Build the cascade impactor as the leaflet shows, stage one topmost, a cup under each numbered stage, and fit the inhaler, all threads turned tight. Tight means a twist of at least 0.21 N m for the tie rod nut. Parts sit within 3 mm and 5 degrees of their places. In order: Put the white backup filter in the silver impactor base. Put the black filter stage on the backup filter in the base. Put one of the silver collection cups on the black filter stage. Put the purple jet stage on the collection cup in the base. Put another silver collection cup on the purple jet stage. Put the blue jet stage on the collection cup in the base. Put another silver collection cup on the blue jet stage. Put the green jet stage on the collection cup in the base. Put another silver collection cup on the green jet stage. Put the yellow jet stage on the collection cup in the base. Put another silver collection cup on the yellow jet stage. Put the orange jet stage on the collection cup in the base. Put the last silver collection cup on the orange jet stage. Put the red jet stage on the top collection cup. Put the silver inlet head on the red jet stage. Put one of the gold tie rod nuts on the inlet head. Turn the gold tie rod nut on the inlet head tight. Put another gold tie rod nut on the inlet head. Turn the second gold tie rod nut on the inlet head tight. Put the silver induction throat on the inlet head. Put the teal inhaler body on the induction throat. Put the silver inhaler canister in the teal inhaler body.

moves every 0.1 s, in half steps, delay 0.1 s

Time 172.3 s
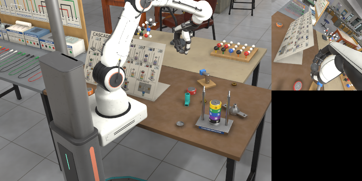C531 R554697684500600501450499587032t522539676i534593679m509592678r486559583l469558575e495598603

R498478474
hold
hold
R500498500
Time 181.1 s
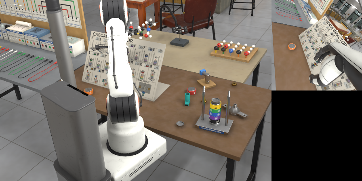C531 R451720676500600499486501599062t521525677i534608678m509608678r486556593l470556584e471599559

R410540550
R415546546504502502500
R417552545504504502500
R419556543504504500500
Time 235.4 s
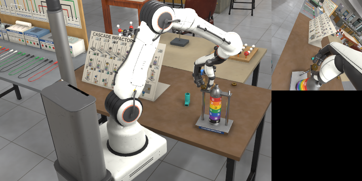C531 R571711604502600501431501573027t521542676i534590678m508590678r486557593l469556584e518600538

R500500500496452504500t500499500i500499500m500501500
R500500498498494502500t500503499i500497499m500499499r500500499l501500499
R498500496498544502500t501508498i499495498m500498499r500500496l501501496
R498498496498580502500t501509498i499494498m500496499
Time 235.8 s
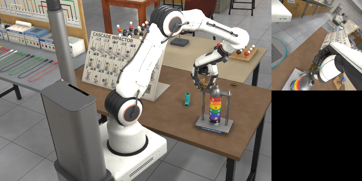C531 R571712604501600500416501555023t521544676i534589678m508588677r486557593l470556584e520602540

R498498496500592500500t502509498r500500496l501501496
R498496496502594498500i499494499m500497499r500500496l501501497
R498496496502592498500m500497499r500500496l500501497
R496498498502592498500t502509498r500501496l500500497
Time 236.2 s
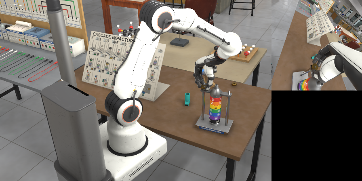C531 R571712603499600499469501595021t521546676i534588678m509587677r486557588l470557579e507593531

R496498498502588496500r500501496l500500497
R496496496502582496500r499501496l500501497
R496498498502566496500
R496498498500554496500i499494498r499501497l500501497
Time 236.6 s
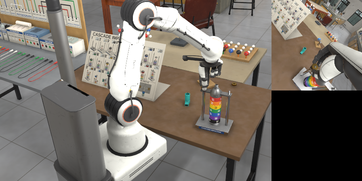C531 R570712603499600500531500595020t521546676i534588678m509587677r486558583l470558575e493588524

R498498498498540496500t501504499i500497499m500498499r500500499l500500499
R498498500500526496500t500499500i500499500m500499500r501500501l500499501
R498498498500504498500i500501500m500501500
R498498498500476500500t500498500i499502500m500502500
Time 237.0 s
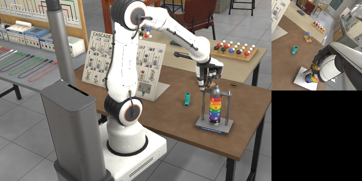C531 R570711604500600500554500584022t520545676i534589678m509587677r486558582l469558574e489588523

R500498498500458500500t500498500i500502500m500502500
R502498498500446500500t500497500i500502500m500502500
R500498500500436500500t500499500m500502500
R502500500500426500500
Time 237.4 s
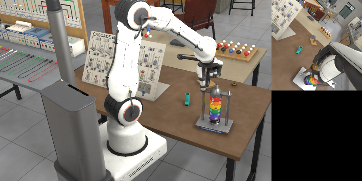C531 R570711603501600500522500597027t520542676i534592679m509590677r487558583l469558575e496589526

R502500498500416502500i500501500r500500501l501500501
R502500498500408504500t501499500r499499503l501500502
R502500498500406504500m500501500l501499503
R500502498498406502500t501503501i500494500m500496501r499499510l501498509
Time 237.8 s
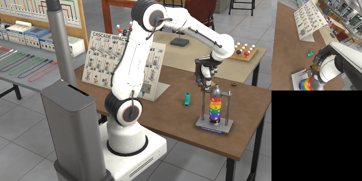C531 R570711604502600500459500591028t520542676i534593679m509591677r486557585l470558577e512596533

R500502500498406502500t501503500i500496499m500499500r500500508l500498507
R500500500496424504500t501500500m500499500
R500500500496458504500t500501500i500498500m500499500
R500500498498504504500t500505499i499495499m500497499r500500499l501500499
